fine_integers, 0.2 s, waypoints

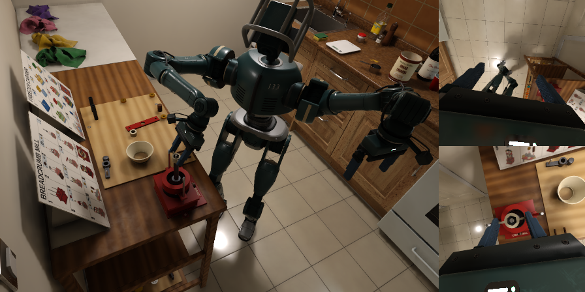R 526 -115 246, 39 -27 -88, -57 -82 0, 55. L 438 432 433, 0 1 -100, 72 -69 0, 110. Base. Camera 1095 266 989, -66 -27 -71, -47 88 10
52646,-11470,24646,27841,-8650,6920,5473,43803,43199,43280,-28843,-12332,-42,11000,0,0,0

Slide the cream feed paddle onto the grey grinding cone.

52646,-11469,22545,27837,-8649,6924,4473,43790,43202,43285,-28842,-12331,-42,11000,-4,1,0
